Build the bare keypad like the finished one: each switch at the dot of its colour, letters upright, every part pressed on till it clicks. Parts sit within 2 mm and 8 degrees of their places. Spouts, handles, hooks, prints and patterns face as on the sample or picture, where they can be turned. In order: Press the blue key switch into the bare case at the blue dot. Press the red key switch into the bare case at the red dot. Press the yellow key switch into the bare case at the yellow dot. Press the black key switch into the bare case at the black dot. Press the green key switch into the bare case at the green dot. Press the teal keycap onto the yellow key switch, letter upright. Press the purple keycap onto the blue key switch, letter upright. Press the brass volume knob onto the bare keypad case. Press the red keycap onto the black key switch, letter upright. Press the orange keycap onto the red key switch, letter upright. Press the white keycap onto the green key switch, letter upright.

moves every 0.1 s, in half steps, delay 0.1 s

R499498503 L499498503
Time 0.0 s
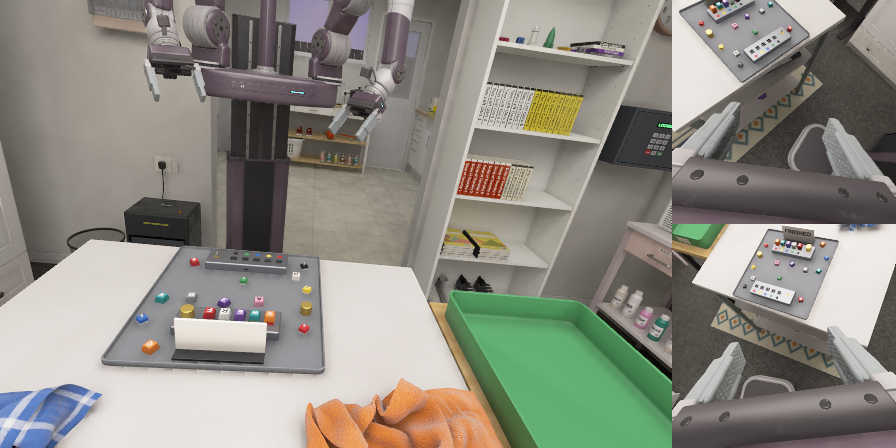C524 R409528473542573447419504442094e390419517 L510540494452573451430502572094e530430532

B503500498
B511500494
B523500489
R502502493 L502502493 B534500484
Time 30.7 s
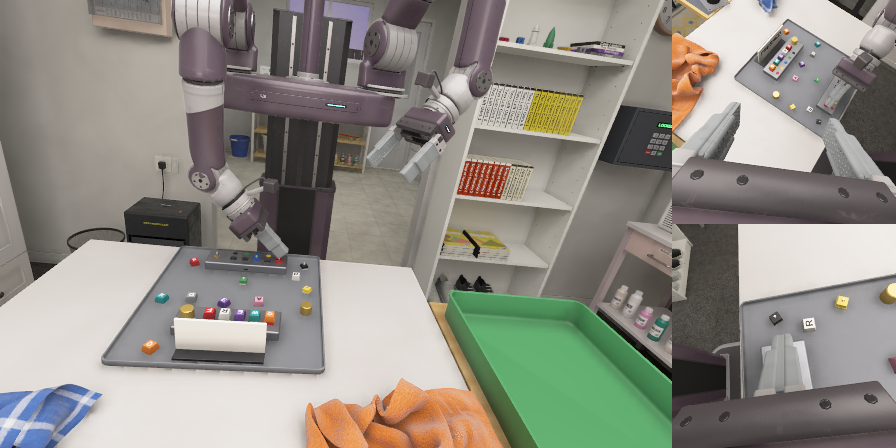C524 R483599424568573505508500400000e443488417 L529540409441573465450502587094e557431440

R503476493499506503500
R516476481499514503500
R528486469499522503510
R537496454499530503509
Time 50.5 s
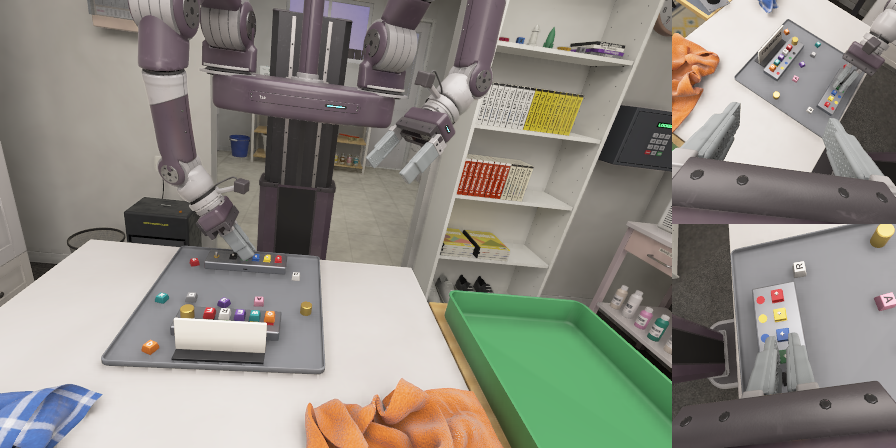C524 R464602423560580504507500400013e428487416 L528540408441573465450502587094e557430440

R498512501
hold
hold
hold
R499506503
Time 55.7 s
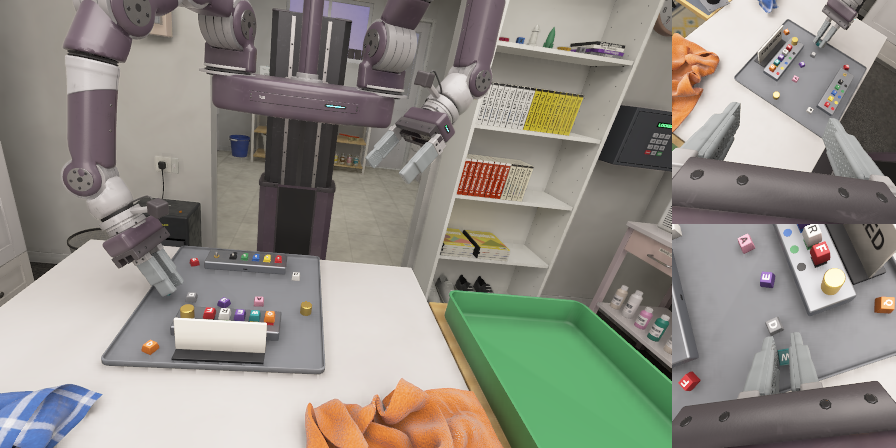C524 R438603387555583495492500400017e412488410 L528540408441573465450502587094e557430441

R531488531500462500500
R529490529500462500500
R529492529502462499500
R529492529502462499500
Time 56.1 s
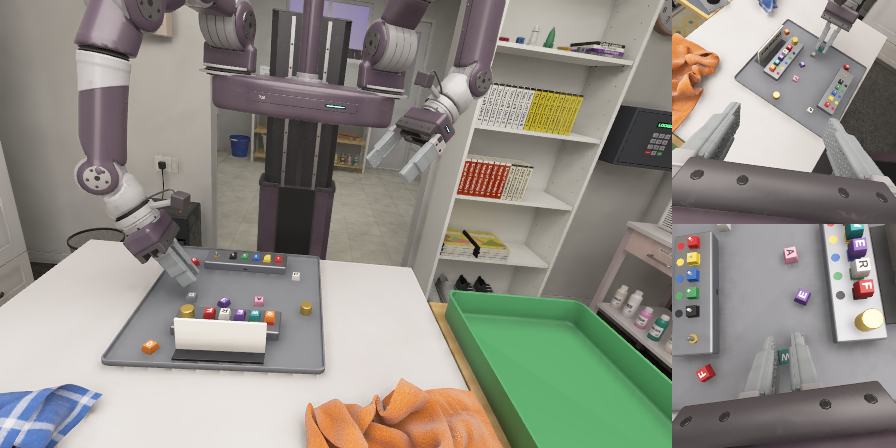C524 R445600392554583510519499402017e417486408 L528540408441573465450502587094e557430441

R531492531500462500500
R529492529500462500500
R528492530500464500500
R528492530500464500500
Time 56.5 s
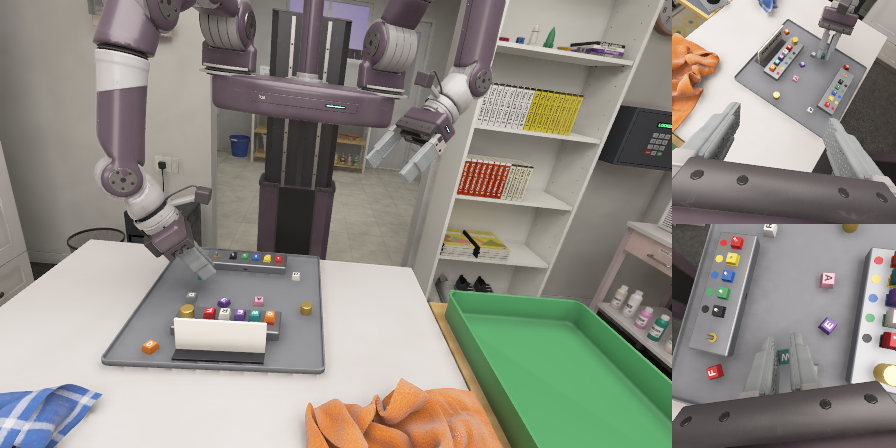C524 R451599398549583525545500411017e425485406 L528540408441573465450502587094e557430441

R527494528500462500500
R527494528500462500500
R527494528502462499500
R527494528502462499500
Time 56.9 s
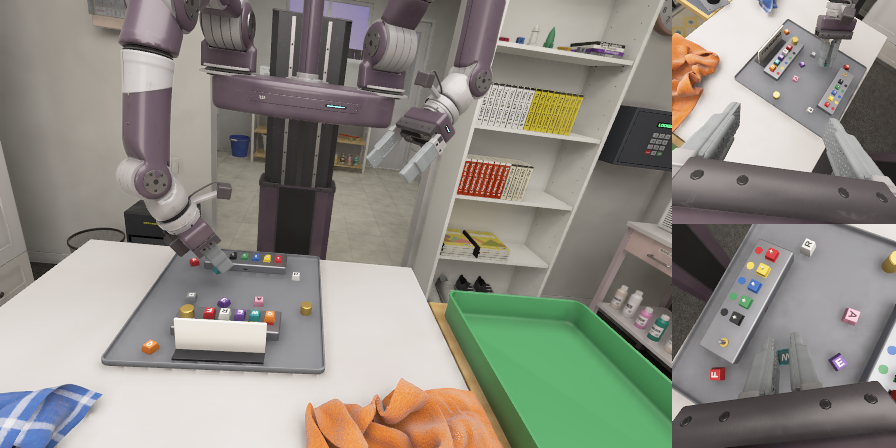C524 R457598404540584537568500427017e433484405 L528540408441573465450502587094e557430441

R527494528499462498500
R527496528499464498500
R526496526500464500500
R526496526500462500500
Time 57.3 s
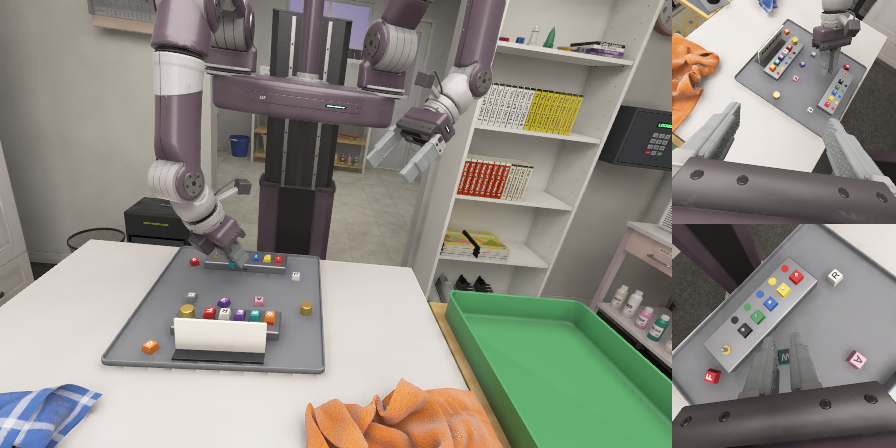C524 R463597409529583547585500448017e443484405 L528540408441573465450502587094e557430441

R526494526500462500500
R526496526502464499500
R525496525502464499500
R525498525500462500500
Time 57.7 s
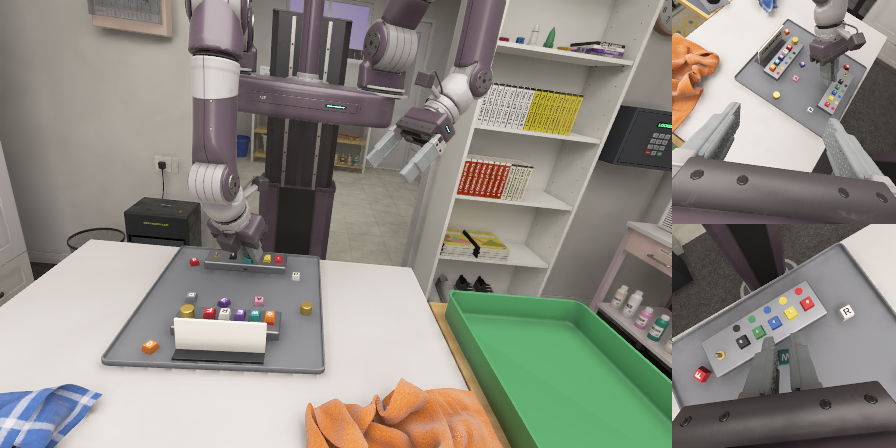C524 R469597415515583553596500473017e454484407 L528540408441573465450502587094e557430441

R524498523500464500500
R521498522500470500500
R515498517499476498500
R510500513499484498500
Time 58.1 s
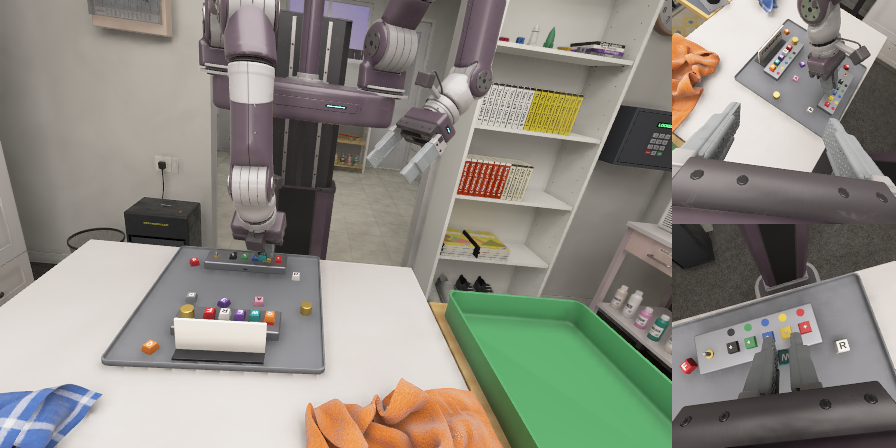C524 R474596419500583555600500499017e464484410 L528540408441573465450502587094e557430441

R504500507500492500500
R500500504500496500500
hold
hold
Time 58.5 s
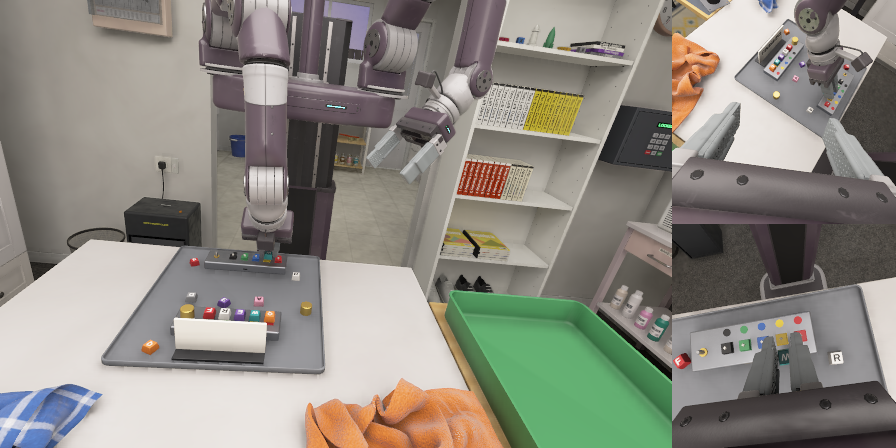C524 R476597421496583555600500507017e467484411 L528540408441573465450502587094e557430441

hold
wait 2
R496498500
hold
hold
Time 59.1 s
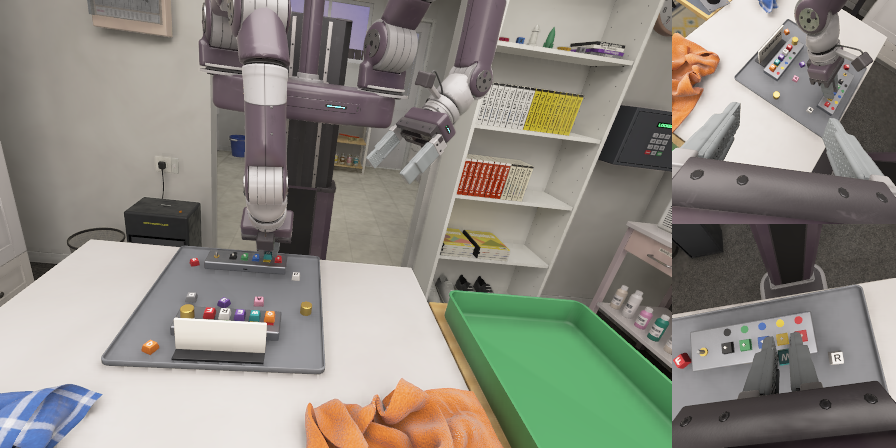C524 R476597421496583555600500507017e467484411 L529540408441573465450502587094e557430441

hold
R497500511
R495502522
R493504528
R494504525
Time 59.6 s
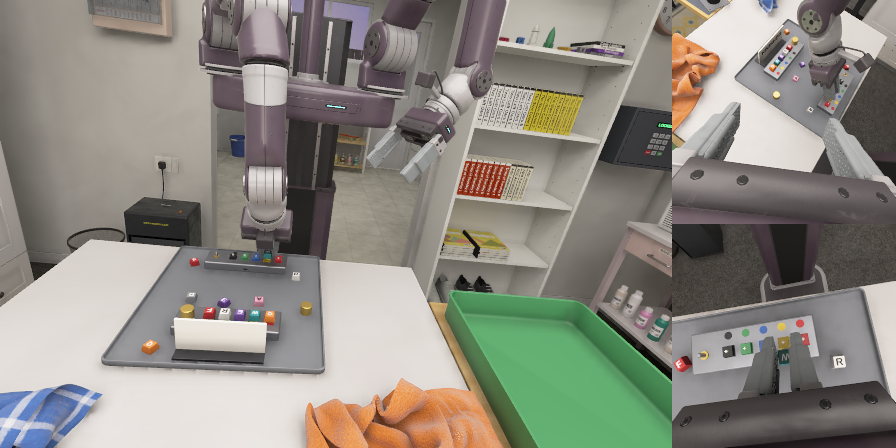C524 R475597423496583555600500508017e467484412 L528540408441573465450502587094e557430441

R496504517
R497506511
R497506507
R499506503
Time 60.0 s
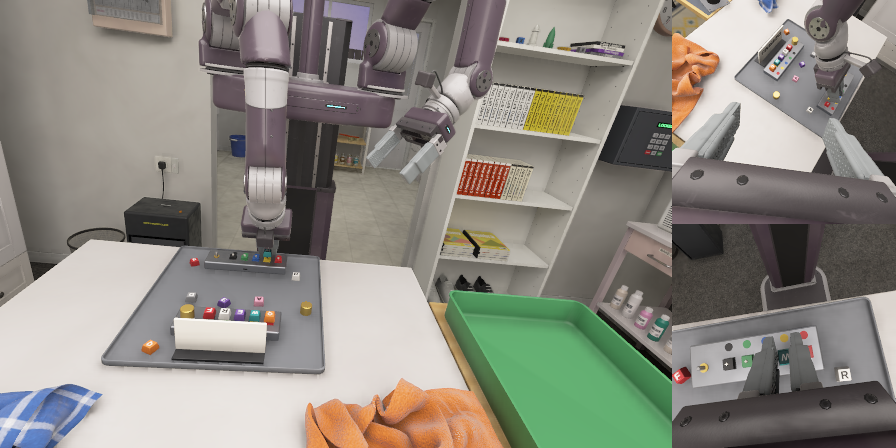C524 R475598426496583555600500507017e468484412 L528540408441573465450502587094e557430441

R498508501
R498510501
R498510501
R498512501
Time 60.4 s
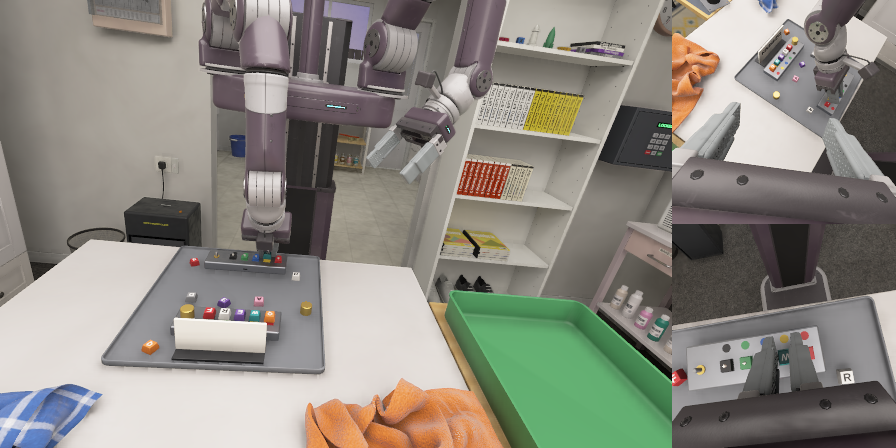C524 R475600427496583555600500507017e468486412 L528540408441573465450502587094e557430441

hold
hold
R498516501
R498520501
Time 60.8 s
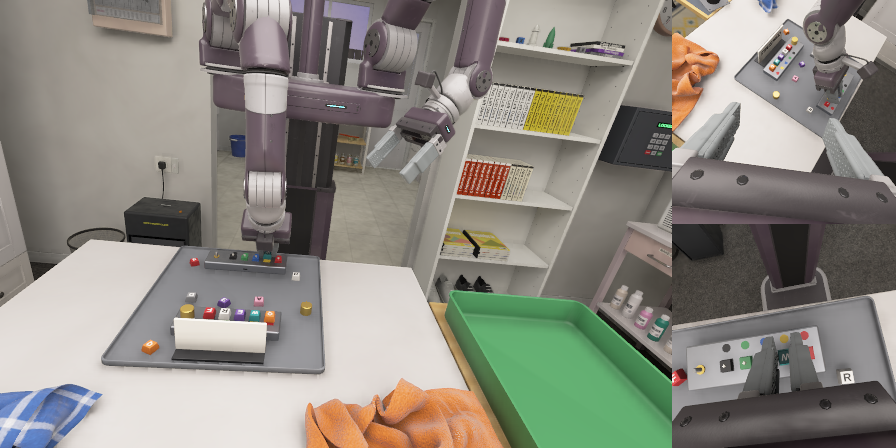C524 R475600427496583556600500507017e468486412 L528540408441573465450502587094e557431440

hold
hold
hold
hold
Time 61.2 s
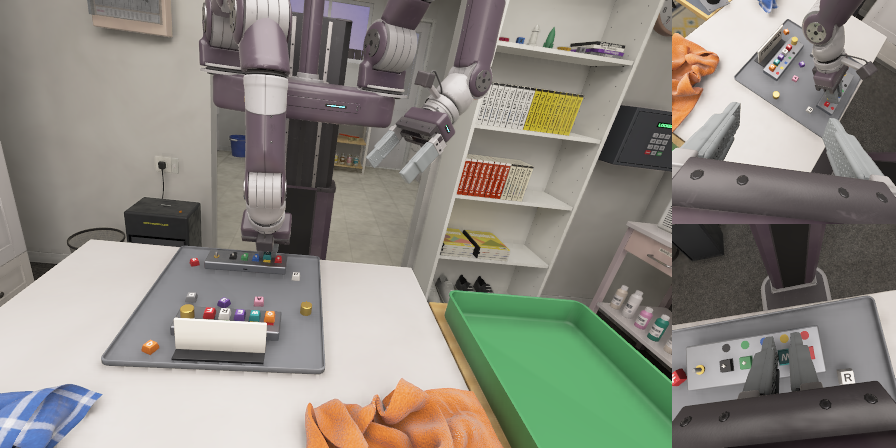C524 R475600427496583556600500508017e468487412 L528540409441573465450502587094e557431440

R498510501
R498502501499500498510
R498500501499500498505
hold
hold
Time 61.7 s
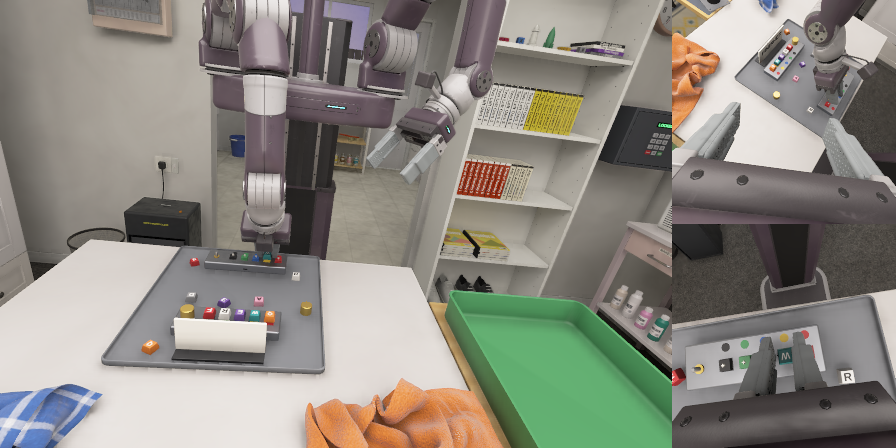C524 R475600426496583556600500508022e467486412 L529540408441573465450502587094e557431441

R498496504
R497486499498498501500
R496478493498492501500
R490480480500484500500
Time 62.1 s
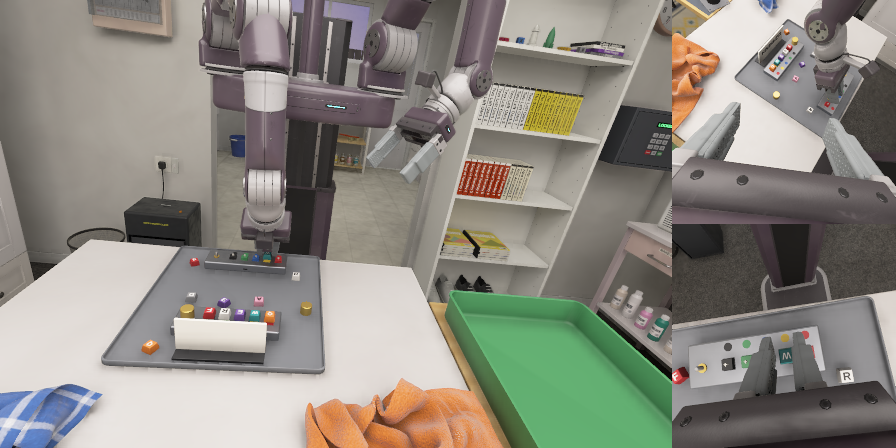C524 R474599426495584555600500509022e468485412 L528540408441573465450502587094e557430441

R486486469499474498510
R481492462499468498500
R481496458497464499500
R480500456496462498500
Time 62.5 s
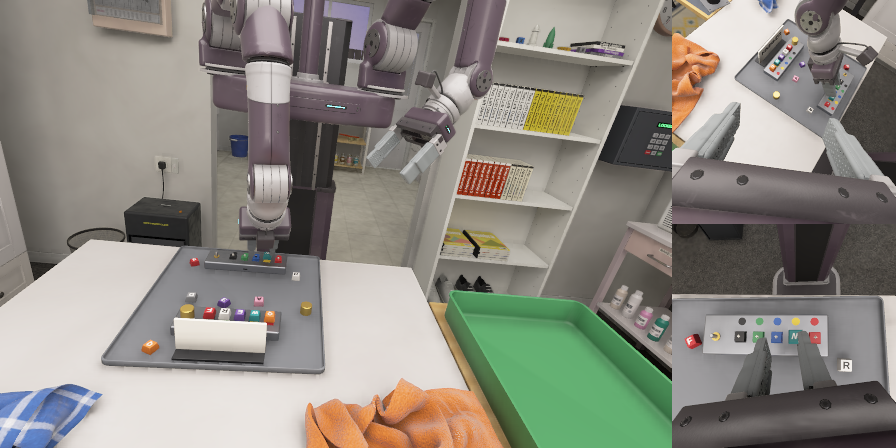C524 R471596419486584552596499528032e468483412 L528540408441573465450502587094e557430441

R480502456496462498500
R480502456497462499500
R480504456497462499500
R479504454496462498500
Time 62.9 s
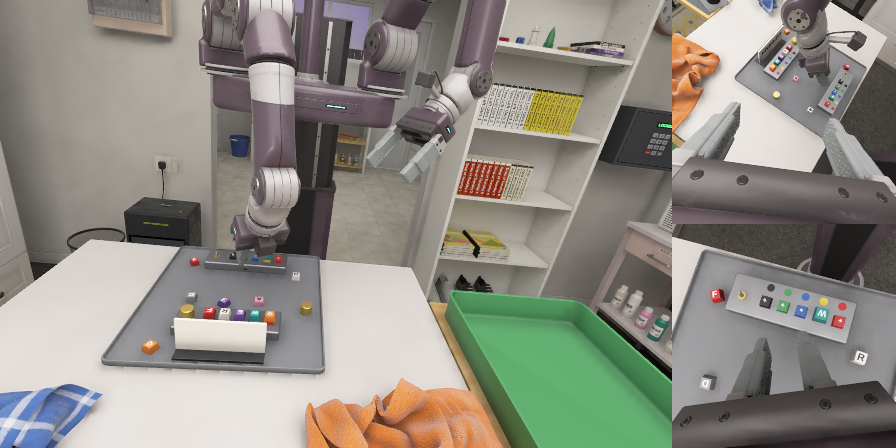C524 R468596409473585545585499553032e469485411 L528540408441573465450502587094e557430441

R480506456496462498500
R481506453496462498500
R480508456497462499500
R482508455497462499500
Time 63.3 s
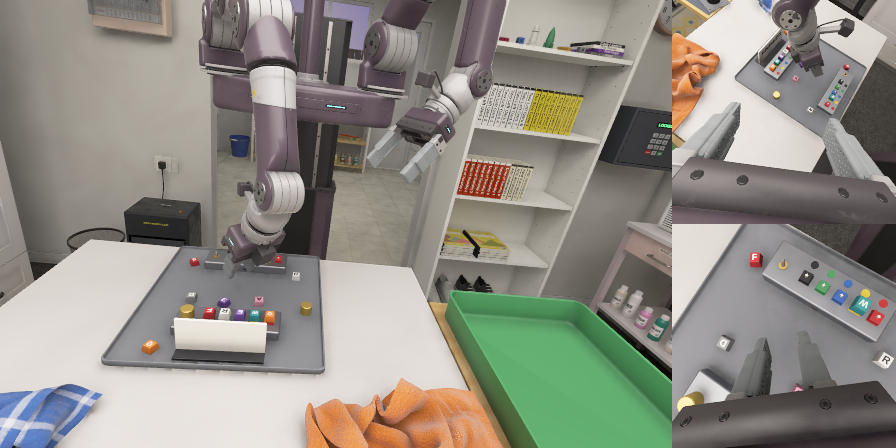C524 R464598399463586534567499574032e469488411 L528540408441573465450502587094e557430441

R483508457496464498500
R484508463496470498500
R487508471497474499500
R490508480499482498500
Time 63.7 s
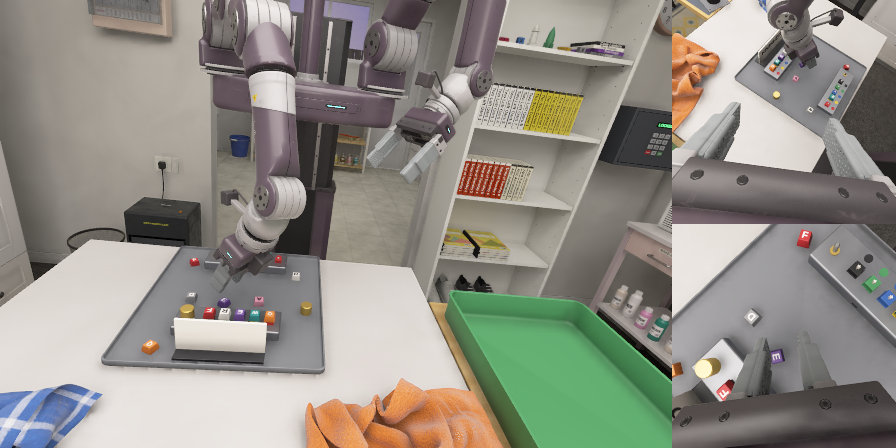C524 R461600390457587523547500588032e469491411 L528540408441573465450502587094e557430441

R495504489499490498500
R497502495
hold
hold
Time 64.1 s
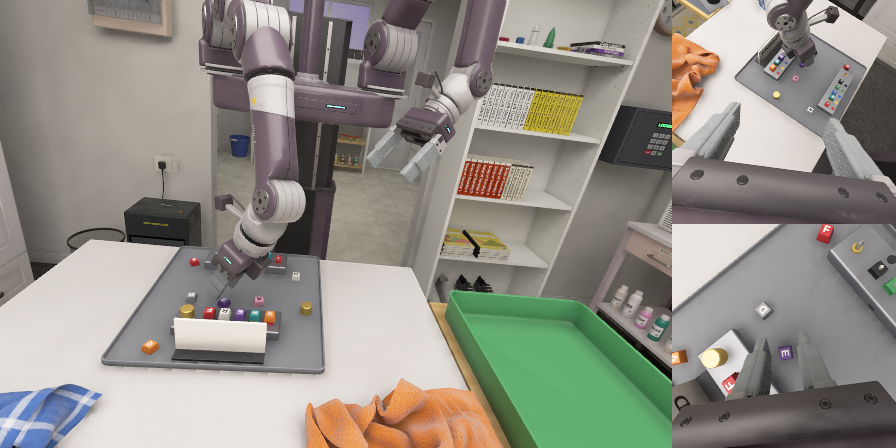C524 R460601387456588520541500591032e468492410 L528540408441573465450502587094e557430441

R498498504
R498500504
R497508502
R496516500
R496520500500502500500
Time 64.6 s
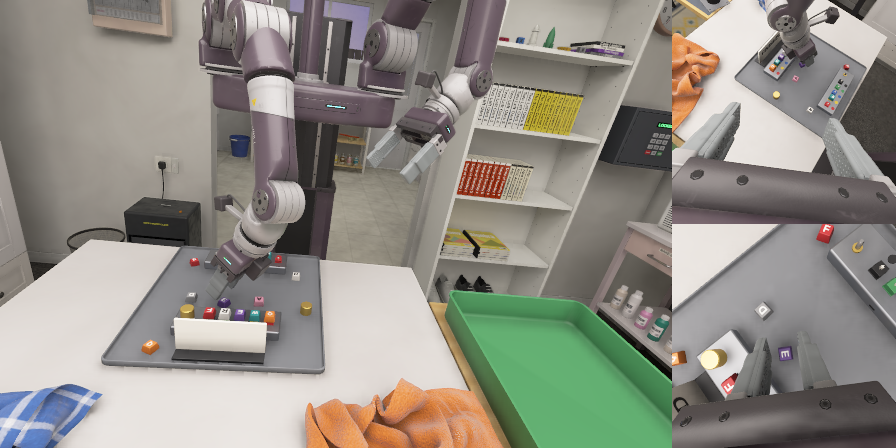C524 R460601388456588520541500591032e468493410 L528540408441573465450502587094e557430441

R497522499
R498520501
R498512501
R498506501
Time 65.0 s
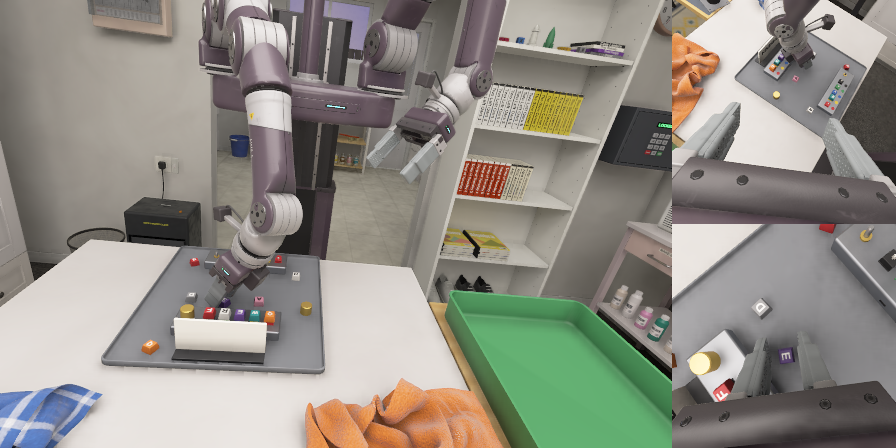C524 R459606387456587521542500591032e468498411 L528540408441573465450502587094e557430441

hold
hold
R499498503500500500468
hold
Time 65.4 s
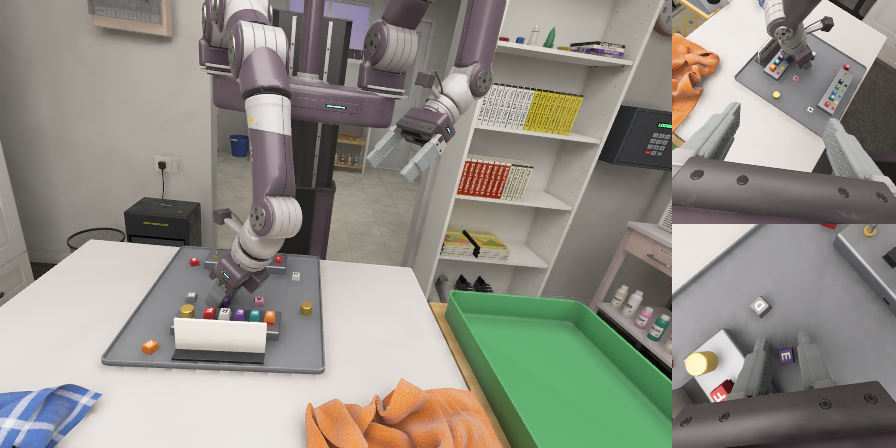C524 R459607387456587520542500591032e468499411 L528540408441573465450502587094e557430441

R498498501
hold
hold
hold
R499488506497504499500
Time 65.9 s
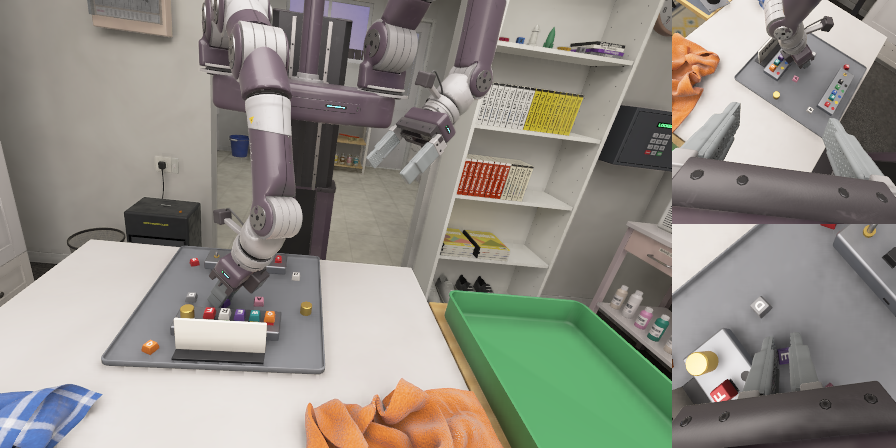C524 R459607387456587521542500591017e468500411 L528540408441573465450502587094e557430441

R498478508497508499500
R500478512500518500500
R501484516503528501500
R501486521500534500500
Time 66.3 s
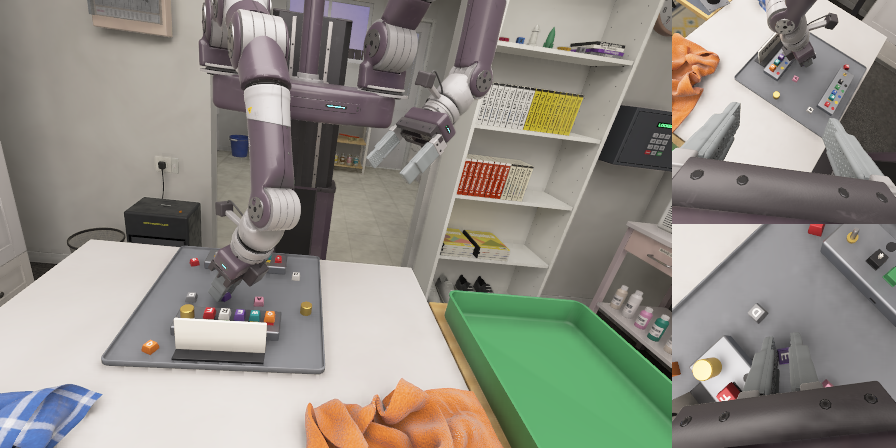C524 R459604389458588524550500586017e467496410 L529540408441573465450502587094e557430441

R502488522500538500500
R501490525500540500500
R501492525500540500500
R503492524500538500500
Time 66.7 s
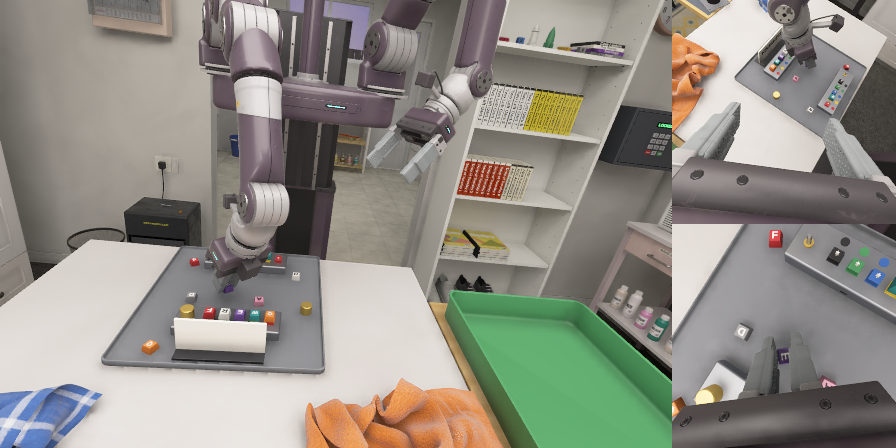C524 R460602393466588534572501569017e465494409 L528540408441573465450502587094e557430441

R502492522502538499500
R502492522502540499500
R504492521500540500500
R504494521500538500500
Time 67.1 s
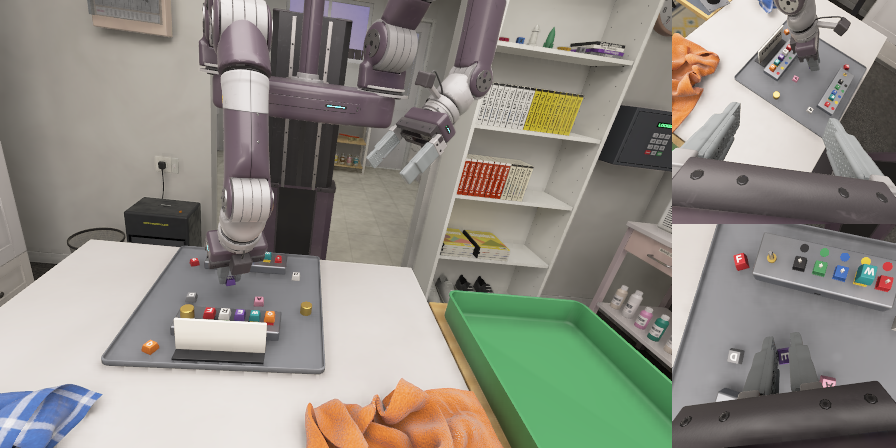C524 R461600398478588543589500546017e461491408 L528540408441573465450502587094e557430441

R502494522500538500500
R504494521500540500500
R504494521500540500500
R504494521500538500500
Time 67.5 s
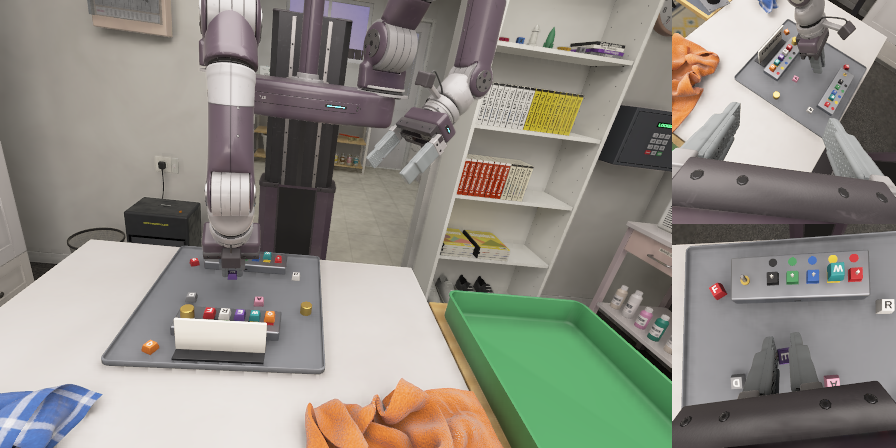C524 R462599402491588547598500519017e457489407 L528540408441573465450502587094e557430441

R503494520500538500500
R504494521500538500500
R504494521500540500500
R503496520500540500500
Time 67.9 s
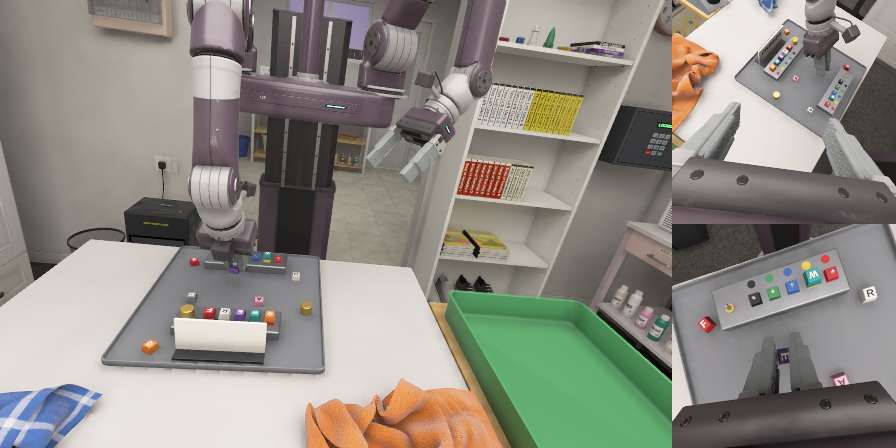C524 R463598406504588548600501490017e453485406 L528540408441573465450502587094e557430441

R503496520499538498500
R504496518499538498500
R504494518500538500500
R504496518500540500500
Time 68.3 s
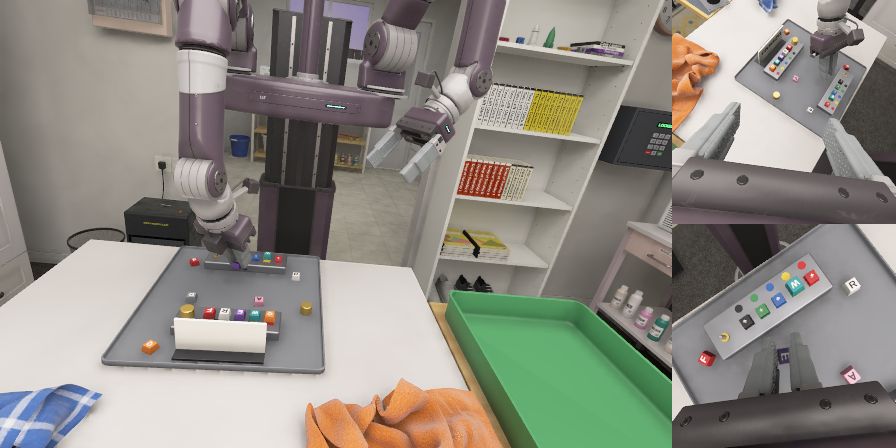C524 R463598410518588544593500462017e449482406 L528540408441573465450502587094e557430441

R503496517500538500500
R502496518500538500500
R503496520500538500500
R503496517500540500500
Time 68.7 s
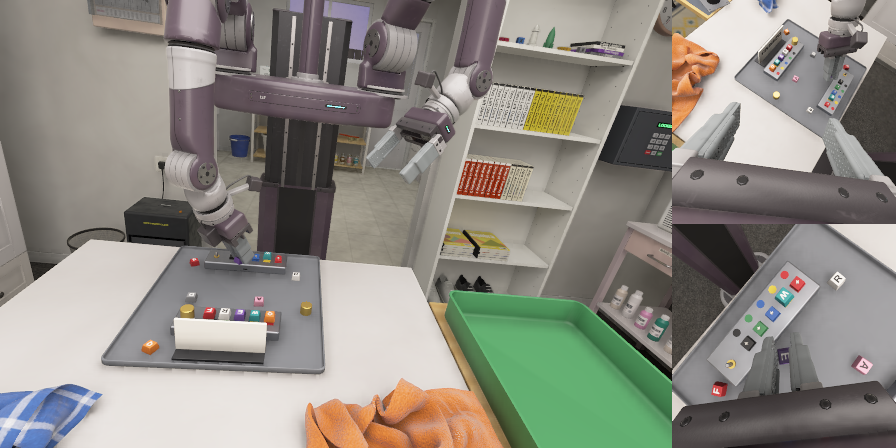C524 R464597413530588537578500438017e445480407 L528540408441573465450502587094e557430441

R502496515499540498500
R503496517499538498500
R502496518500538500500e485494509
R503498517500538500500e487496513
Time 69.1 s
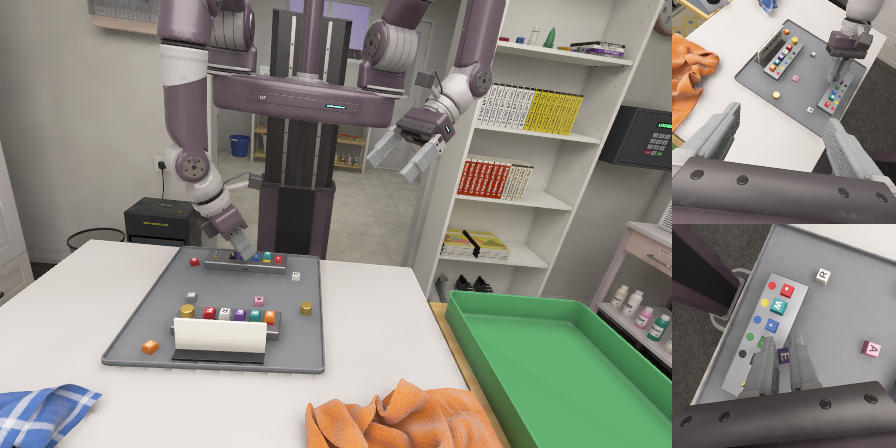C524 R465597416540588527557500418017e440478410 L528540408441573465450502587094e557430441

R502498515500540500500e487498517 Le499500498
R502498515500540500500
R501498516500538500500
R501498516500536500500
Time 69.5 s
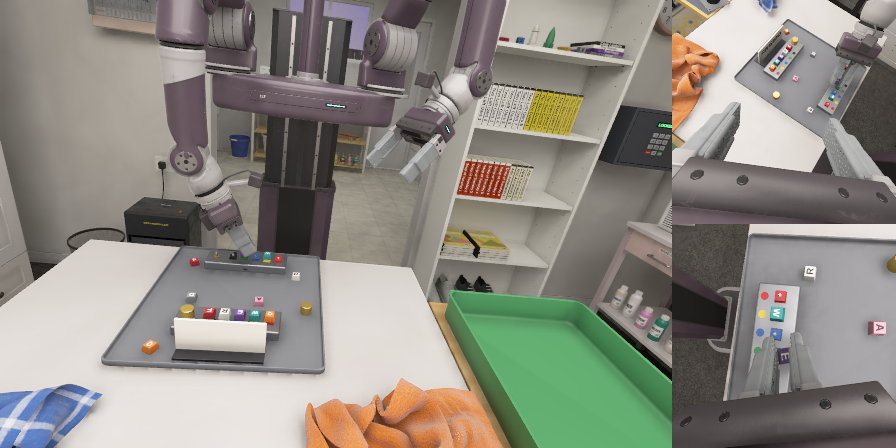C524 R465597420546588515531500405017e438477413 L528540408441573465450502587094e557430440

R499498514500532500500
R499500510500526500500
R500502507500518500500
R500500504500510500500
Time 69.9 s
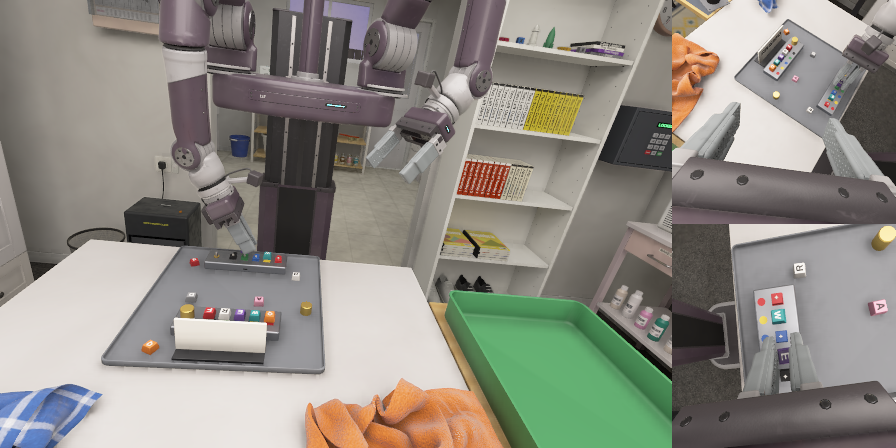C524 R465597422548588505510500401017e436477418 L528540408441573465450502587094e557430440

hold
hold
R499500503
hold
hold
